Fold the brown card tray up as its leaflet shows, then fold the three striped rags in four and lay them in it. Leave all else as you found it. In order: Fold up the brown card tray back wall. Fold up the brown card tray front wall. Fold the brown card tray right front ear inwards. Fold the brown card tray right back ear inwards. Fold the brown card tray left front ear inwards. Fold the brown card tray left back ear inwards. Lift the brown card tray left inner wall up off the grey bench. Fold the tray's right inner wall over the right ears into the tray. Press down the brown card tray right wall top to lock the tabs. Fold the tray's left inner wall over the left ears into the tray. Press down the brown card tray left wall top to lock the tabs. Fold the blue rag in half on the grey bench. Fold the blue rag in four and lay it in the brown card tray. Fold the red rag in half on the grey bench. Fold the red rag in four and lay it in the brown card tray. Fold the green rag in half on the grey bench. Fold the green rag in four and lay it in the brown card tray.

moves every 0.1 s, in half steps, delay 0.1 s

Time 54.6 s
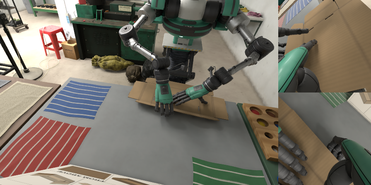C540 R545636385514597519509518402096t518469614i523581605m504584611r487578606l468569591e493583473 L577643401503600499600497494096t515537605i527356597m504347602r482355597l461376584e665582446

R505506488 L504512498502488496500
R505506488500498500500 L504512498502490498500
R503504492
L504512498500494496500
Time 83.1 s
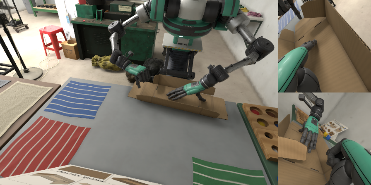C540 R517625414546584471570445455031t506495623i521542564m505540564r490537558l472536554e469591519 L576644409504600498598496479096t516538605i526356596m510345599r482355597l462376585e666582446

R468508438512496499500
R472506432514494497500
R470504432514494497500
R470504434514494499500
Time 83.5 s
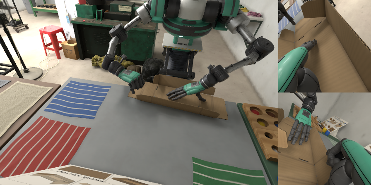C540 R511627402549585480571448453031t506495623i521542564m505540564r490537558l472536554e475592502 L576644408504600498598496479096t516538605i526356596m510345599r482355597l462376585e666582446

R474506436514494499500
R492506439512494497500
R508506444510494495500
R521506449510494495500
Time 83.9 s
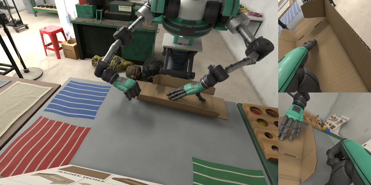C540 R509628390553584490572449452032t506494623i521542564m505540564r490537558l472536554e486587482 L576644408504600498598496479096t516538605i526356596m510345599r482355597l462376585e666582446

R538506466508496497500
R553504483
R538506495
hold
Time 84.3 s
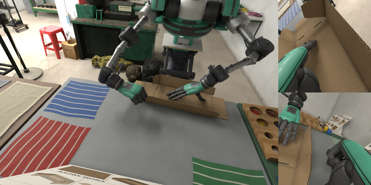C540 R518629386555584495572450452031t506495623i521542564m505540564r490537558l472536554e492586476 L576644408504600498598496479096t516537605i526356596m510345599r482355597l462376585e666582446

hold
hold
R507498516498500498500
R514494535
